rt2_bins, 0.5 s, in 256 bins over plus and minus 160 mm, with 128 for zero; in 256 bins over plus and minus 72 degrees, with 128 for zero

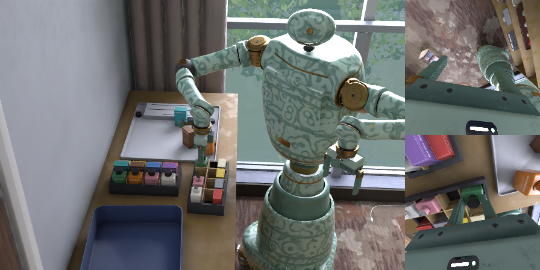R 437 -170 98, 0 -1 -100, -75 -66 0, 37. L 284 358 217, 0 0 -100, 0 -100 0, 110. Base. Camera 1517 1092 1352, -53 -62 -57, -76 65 0

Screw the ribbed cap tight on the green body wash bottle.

0 127 128 128 128 128 229 169 128 128 128 128 128 128 0 128 128 128
